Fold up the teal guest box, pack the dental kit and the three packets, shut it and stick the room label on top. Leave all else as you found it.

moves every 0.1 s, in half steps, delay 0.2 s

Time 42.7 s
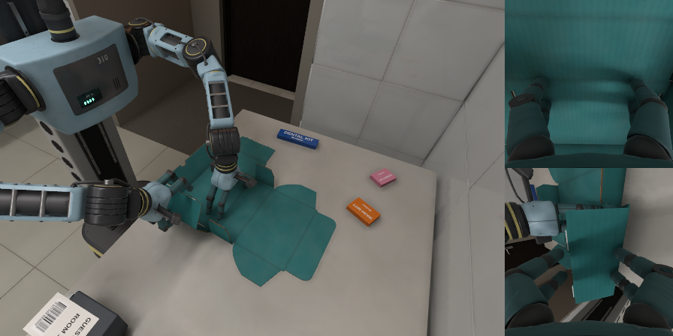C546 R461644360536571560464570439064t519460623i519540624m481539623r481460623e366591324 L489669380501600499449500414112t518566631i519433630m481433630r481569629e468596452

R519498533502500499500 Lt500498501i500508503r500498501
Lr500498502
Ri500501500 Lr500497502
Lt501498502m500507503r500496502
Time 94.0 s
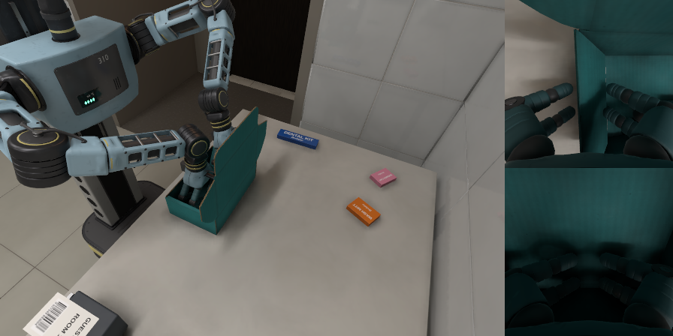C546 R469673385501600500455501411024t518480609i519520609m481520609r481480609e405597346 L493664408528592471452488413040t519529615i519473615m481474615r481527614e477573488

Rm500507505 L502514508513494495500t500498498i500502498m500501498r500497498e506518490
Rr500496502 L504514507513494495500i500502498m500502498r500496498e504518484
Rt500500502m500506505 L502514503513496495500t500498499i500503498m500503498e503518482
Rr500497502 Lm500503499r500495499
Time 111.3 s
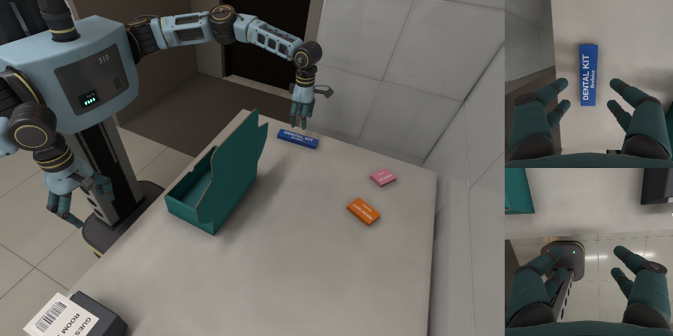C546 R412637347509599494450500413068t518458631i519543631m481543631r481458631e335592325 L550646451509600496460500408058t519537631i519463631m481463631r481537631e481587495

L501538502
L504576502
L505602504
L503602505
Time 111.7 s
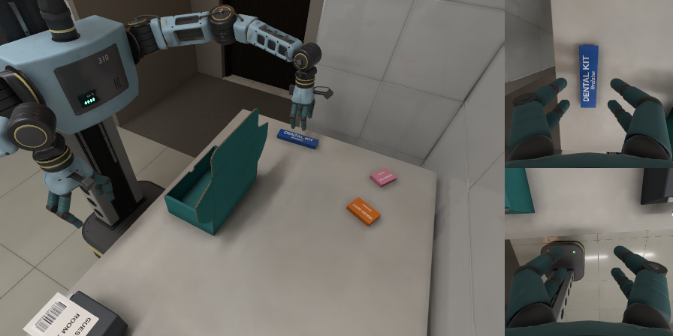C546 R412637347509599495450500413069t518457631i519543631m481543631r481458631e335592325 L550647451509599496460500408060t519537631i519462631m481462631r481538631e481587495

L500582504
L499558503
L498532501
hold
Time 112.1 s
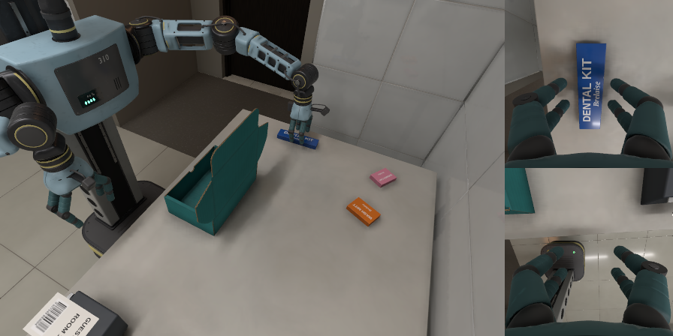C546 R412637347509599494450500413069t518457631i519543631m481543631r481458631e335592325 L551665452509600496460500408060t519538631i519462631m481462631r481538631e482595494

hold
Lt500494500i500506500m500506500r500494500
Lt500488500i500512500m500512500r500488500
Lt500488500i500512500m500512500
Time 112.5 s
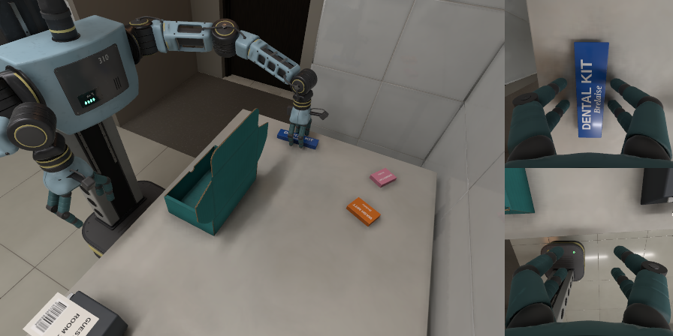C546 R412637347509599494450500413069t518457631i519543631m481543631r481458631e335592325 L551668452509600496460500408060t519537631i519462631m481462631r481538631e482597493

Lt500488500i500512500m500512500r500488500
Lt500498499i500504499m500504499r500495499
Lt500493498i500512497m500512497r500488497
Lt500487496i500522493m500521493r500479493
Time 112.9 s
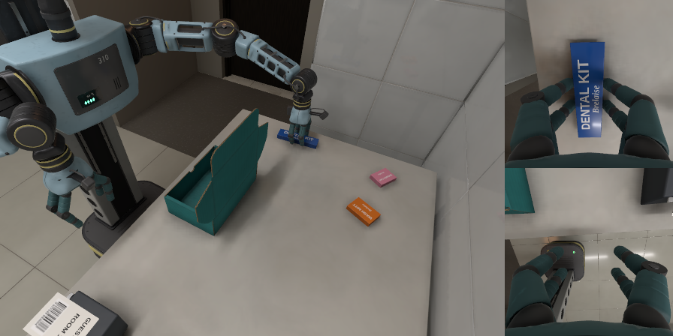C546 R412637347509599495450500414069t518457631i519543631m481543631r481458631e335592325 L551668451509599496460500408037t519525631i519473632m481474631r481527632e482597493

Lt500483494i500526490m500526490r500474490
Li500525491r500475491
Lt500484495m500524491
hold
hold
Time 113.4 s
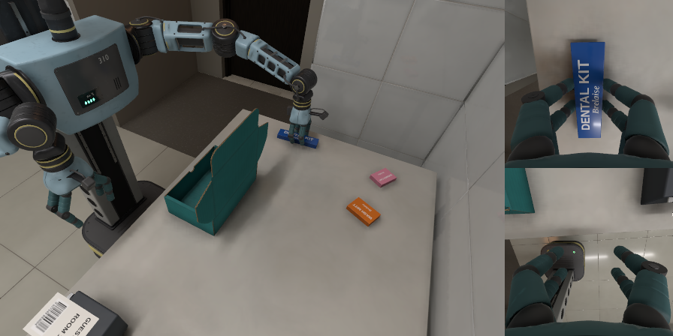C546 R412637347509599494450500413069t518457631i519543631m481543631r481458631e335592325 L551668452509599496460500408033t519524630i519475631m481476631r481525631e482597493

L498470501
L498438501
L496394500
L491368501500498500500
L471370498500490500500e488432523
L444388496500480500500
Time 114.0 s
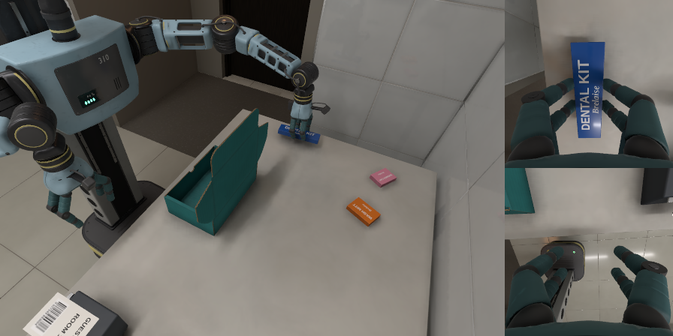C546 R412637347509599494450500413069t518457631i519543631m481543631r481458631e335592325 L551660451510599496460500408033t519524630i519475631m481476631r481525631e482593494

L406424490500466500500
L375456488501454502500
L349480484501446502500
L340492480499442503500
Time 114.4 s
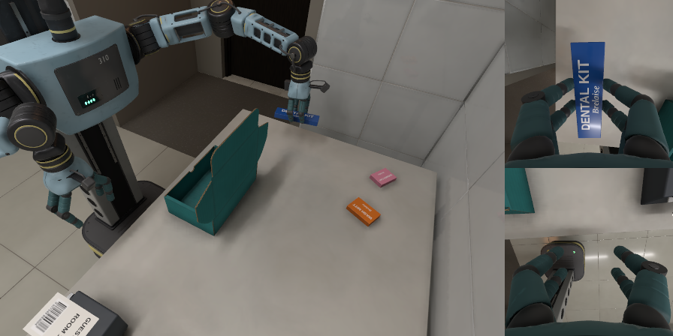C546 R412637347509599495450500414069t518457631i519543631m481543631r481458631e335592325 L544641450511599497468500405033t519524630i519475631m481476631r481525631e479582502

L340498469499438503500
L349500452499438503500e488470503
L365500428499438503500e497464460
R498500501 L380500403499438503500
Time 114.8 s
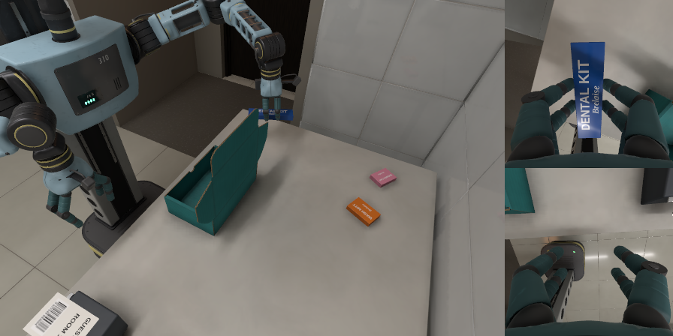C546 R412637347509599495450500413069t518457631i519543631m481543631r481458631e335592325 L520639447512599500499500400033t519524630i519475631m481476631r481525631e475577513

L392500383499438503500
L400502369499438503500
L404502364499438503500
L408502359499438503500e483484352
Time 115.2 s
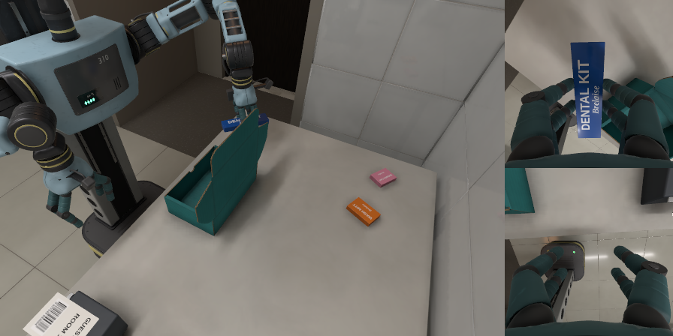C546 R412637347509599494450500414069t518457631i519543631m481543631r481458631e336592325 L500639433511599504534500406033t519524630i519475631m481476631r481525631e475571504

L419508358498438501500
L433514354498438501500
L455524348497436499500
L470532351497438499500
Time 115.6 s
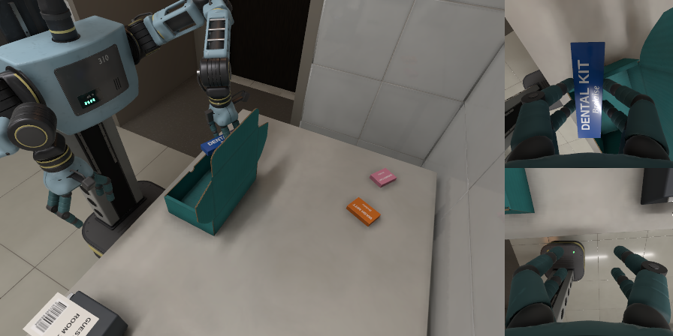C546 R412637347509599494450500413069t518457631i519543631m481543631r481458631e336592325 L487639413508599507560501420033t519524630i519475631m481476631r481525631e473568481

L482526390497454499500
L488516440
hold
hold
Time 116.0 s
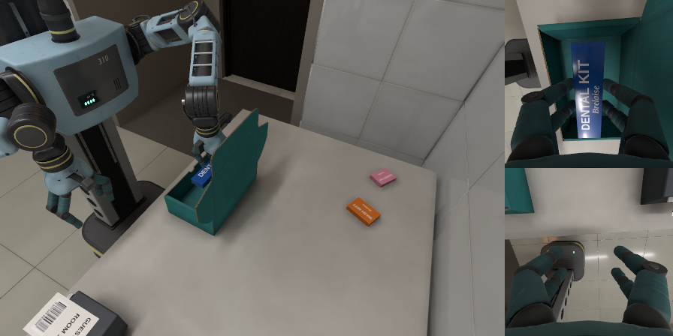C546 R412637346509599494450500414069t518457631i519543631m481543631r481458631e336592325 L480643387505599511586501448033t519524630i519475631m481476631r481525631e466575456

hold
hold
L500540500
L501580502
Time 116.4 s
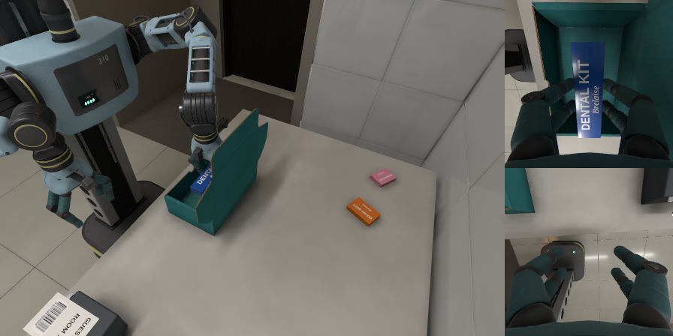C546 R412637347509599494450500413069t518457631i519543631m481543631r481458631e336592325 L479644384505599510588500452033t519524630i519475631m481476631r481525631e465576454

L502610503
L500612504
L498588504
L498562504t500489497i500519494m500519494r500482494
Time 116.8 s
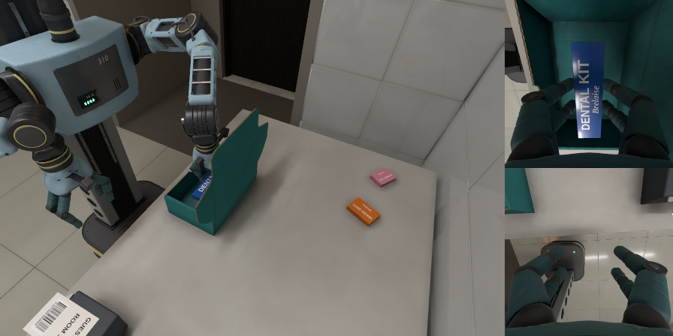C546 R412637347509599495450500414069t518457631i519543631m481543631r481458631e335592325 L479654384505599510588501452033t519524630i519475631m481476631r481525631e465581452

L499532503t500496499i500507498m500506498r500494498
L499516503t500501500i500499500m500499500r500501500
L499504503t500503500i500497500m500497500r500503500
Lt500504500i500496500m500496500r500504500
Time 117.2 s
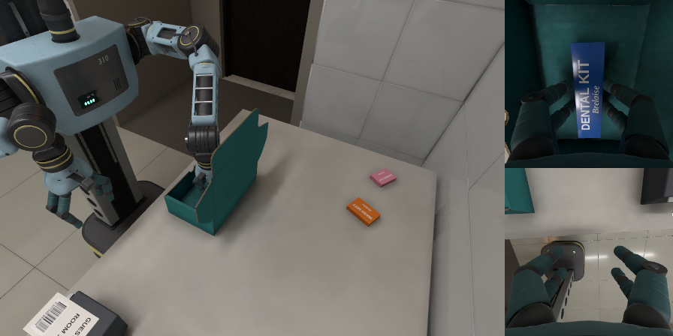C546 R412637346509599495450500413069t518457631i519543631m481543631r481458631e335592325 L479666384505599510588501452034t519524630i519474631m481475631r481525631e466587451

hold
Lr500503500
hold
Lm500499500r500502500
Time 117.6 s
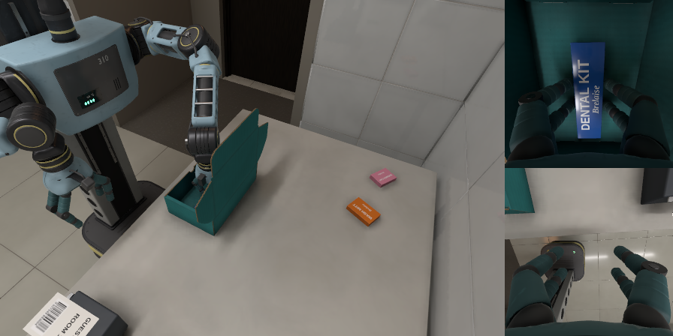C546 R412637347509599495450500413069t518457631i519543631m481543631r481458631e335592325 L479667384505599510588500452042t519529630i519470631m481471631r481529631e466587451

Lr500502500
Lr500501500
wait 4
L500498504
hold
hold
Lt500501500i500499500m500499500
Lt500502500
hold
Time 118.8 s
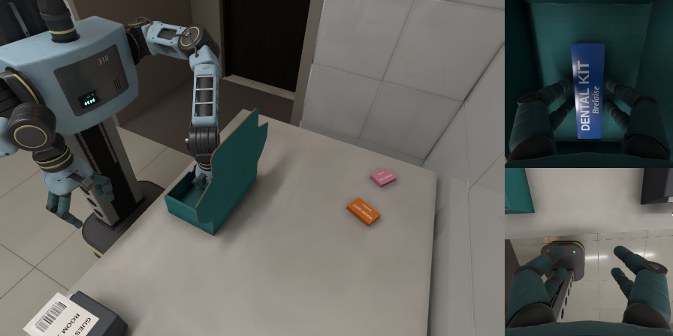C546 R412637347509599495450500413069t518457631i519543631m481543631r481458631e335592325 L479667384505599510588500452043t519529630i519470631m481470631r481531631e466587451

Lt500502500m500499500
L499472503t500501501
L499422503
L500378507500502500500t500512500i500488500m500488500r500512500e494436517
L499356514500508500500t500511500
L498360540500522500500
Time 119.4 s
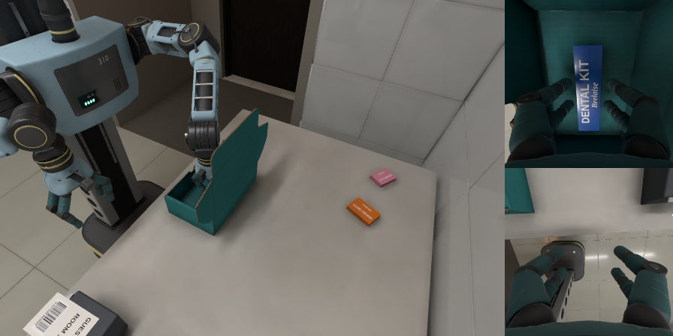C546 R412637346509599495450500413069t518457631i519543631m481543631r481458631e335592325 L480660384505599510588500452047t519532631i519469631m481469631r481531631e466585452

L501374576500544500500m500495500r500505500
L501390608501562502500
L499398628501572502500
L498404635501576502500
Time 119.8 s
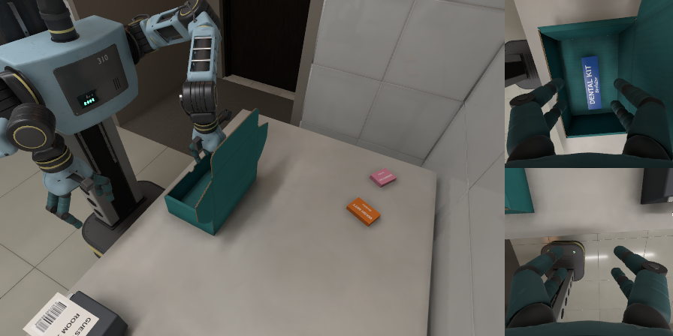C546 R412637346509599495450500413069t518457631i519543631m481543631r481458631e335592325 L480638392507599508580499440068t519542631i519458631m481458631r481542631e467572460

L499406637503578501500
L499406637503580501500
L499406637504580502500e492490644
L499406637504580502500
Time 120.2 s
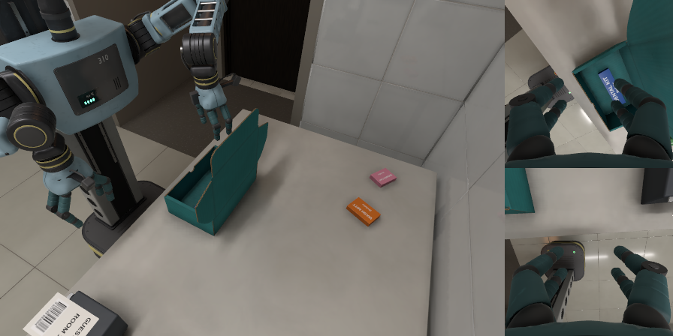C546 R412637347509599495450500413069t518457631i519543631m481543631r481458631e335592325 L480625410510599504552499415069t519542631i519457631m481458631r481543631e471563484

L499406637503578501500
L499406637503578501500
L499406637503578501500
L500408639503580501500
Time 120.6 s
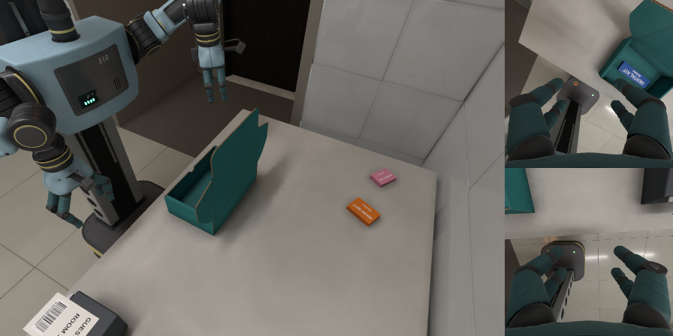C546 R412637347509599495450500413069t518457631i519543631m481543631r481458631e335592325 L480609432511599500510499401069t519542631i519457631m481458631r481543631e469562508

L499408637504580500500
L500424614504566500500
L499452573504542500500
L498478536
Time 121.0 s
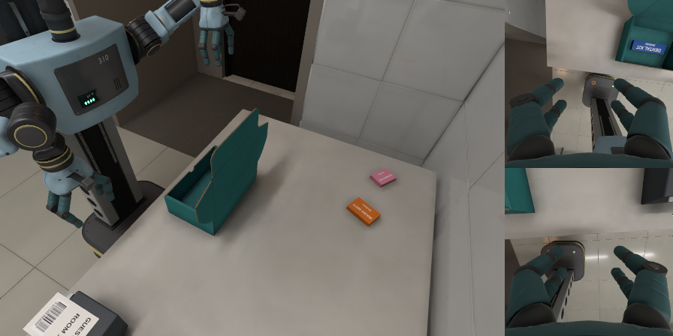C546 R412637347509599495450500413069t518457631i519543631m481543631r481458631e335592325 L480592456510599495461499408069t519542631i519457631m481457631r481543631e465569526

hold
hold
L498498501501500502500
Le496492500
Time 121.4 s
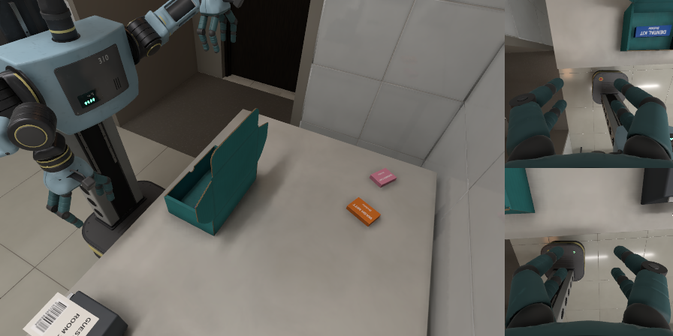C546 R412637347509599495450500414069t518457631i519543631m481543631r481458631e336592325 L480588463509599495450500414069t519542631i519457631m481458631r481543631e463571531

hold
hold
hold
hold
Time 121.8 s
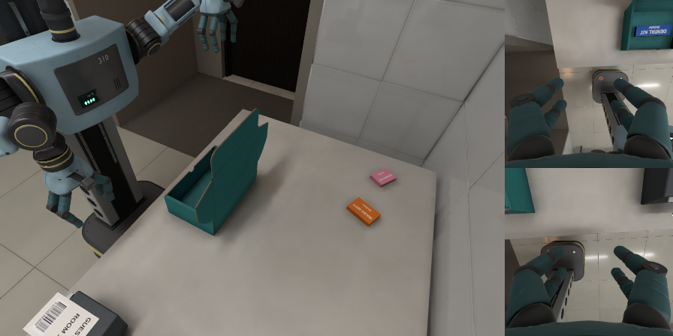C546 R412637347509599494450500413069t518457631i519543631m481543631r481458631e336592325 L480588463509600495450500414069t519542631i519457631m481458631r481543631e462570531

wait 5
B502500499
B509501496
B520503492
B531505487
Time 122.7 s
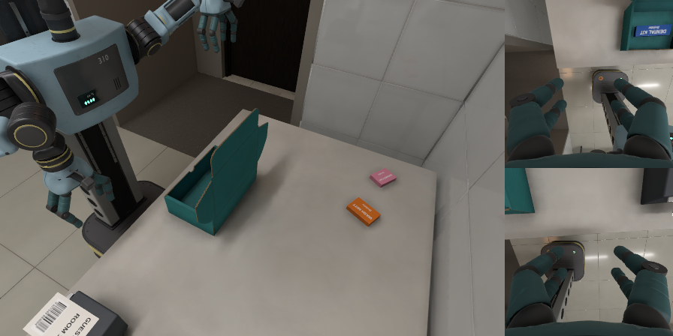C546 R412637346509599494450500414069t518457631i519543631m481543631r481458631e336592325 L480588463509599495449500414069t519542631i519457631m481458631r481543631e462570531

B539506483
B546506480
B553507478
B557507476
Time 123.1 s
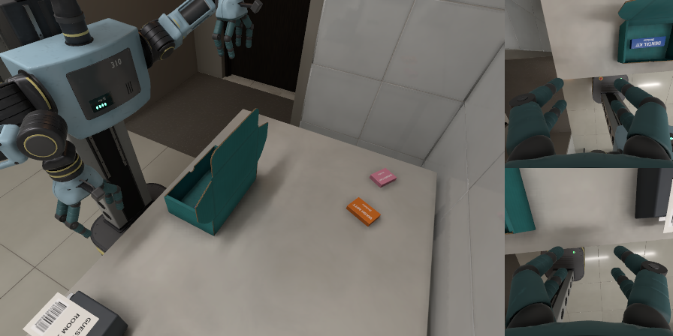C546 R420637341509599494447500415069t518457631i519543631m481543631r481458631e342592321 L492588454509599495446500416069t519542631i519457631m481458631r481543631e477570523

L499500498 B559508474
B558508474
B557508476
B553507478
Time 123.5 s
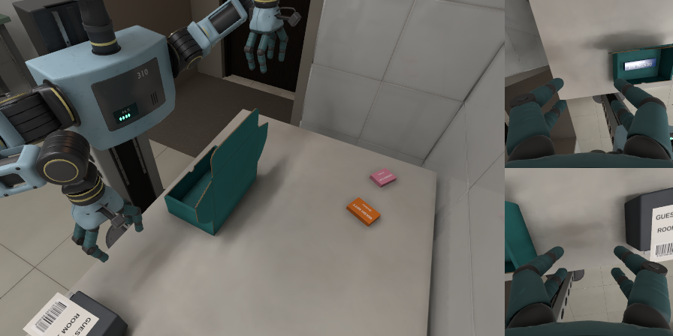C546 R434637327508599494441500419069t518457631i519543631m481543631r481458631e355592314 L514588435508600494441500420069t519542631i519457631m481458631r481543631e504570505

B547506480
B540505483
B531504486
B521503490
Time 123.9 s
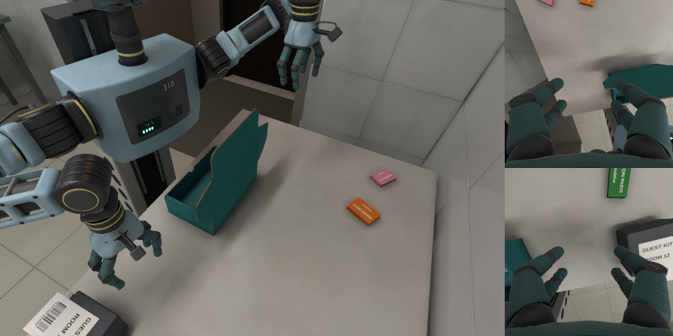C546 R448637312508599493435500424069t518457631i519543631m481543631r481458631e367592306 L536588414507600494435500424069t519542631i519457631m481458631r481543631e528570487

B511502495
hold
hold
hold
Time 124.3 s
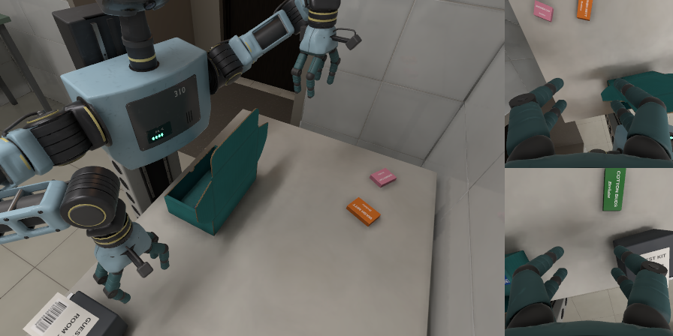C546 R452637307508599493433500426069t518457631i519543631m481543631r481458631e372592302 L542588407507600493433500426069t519542631i519457631m481458631r481543631e539570478

hold
L509506498500496500500
L540532499500480500500
L578562499500460500500
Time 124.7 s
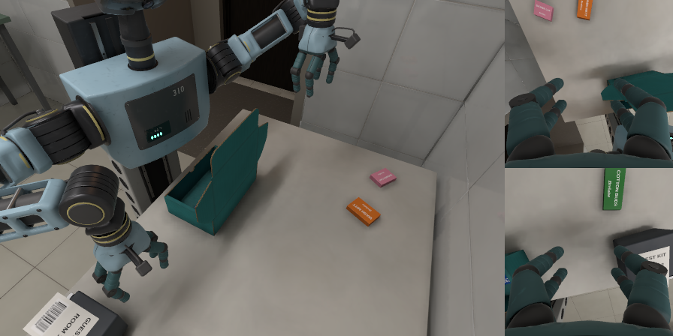C546 R451637308508599493433500426069t518457631i519543631m481543631r481458631e372592302 L542588407507599493433500426069t519542631i519457631m481458631r481543631e539570478

L608588499500446500500
L623598499499438499500
L626602499500436497500
L627602500500436497500
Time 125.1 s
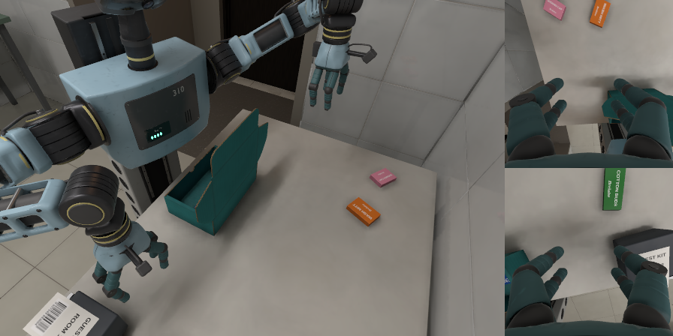C546 R452637308508599493433500426069t518457631i519543631m481543631r481458631e372592302 L554598406508600495450500413069t519542631i519457631m481458631r481543631e540574478

L627602500500436497500e517518477
L629604499500436497500e517512468
L629604499499434496500
L628602497500434494500
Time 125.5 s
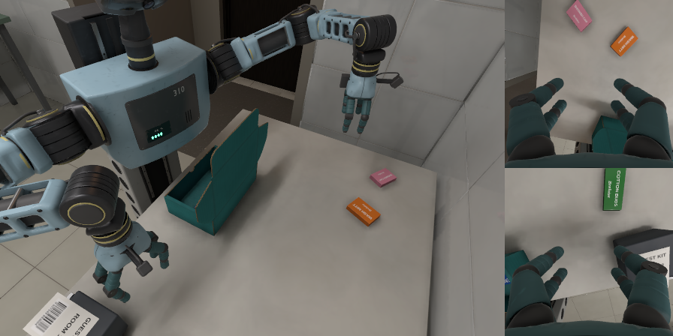C546 R452637308508599493433500426069t518457631i519543631m481543631r481458631e372592302 L575615406508600499484500401069t519542631i519457631m481458631r481543631e543578476

L628602497500436494500
L628602497500436494500
L629602499500436494500
L620596498500438494500
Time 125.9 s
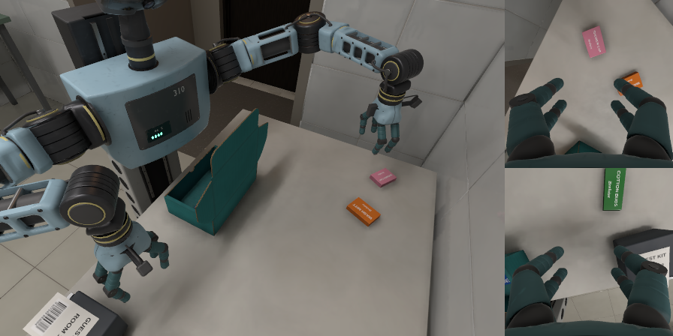C546 R452637308508599493433500426069t518457631i519543631m481543631r481458631e372592302 L597631405508600503521501402069t519542631i519457631m481458631r481543631e547580467

L586570500499456496500
hold
L517514501499490496500
hold
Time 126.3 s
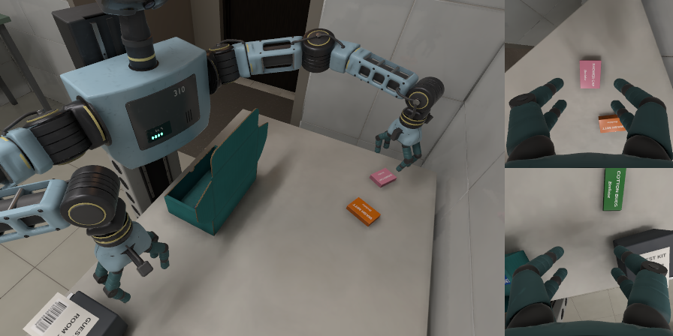C546 R452637308508599493433500426069t518457631i519543631m481543631r481458631e372592302 L615646405507600506549502413069t519542631i519457631m481458631r481543631e550586451

hold
hold
hold
hold
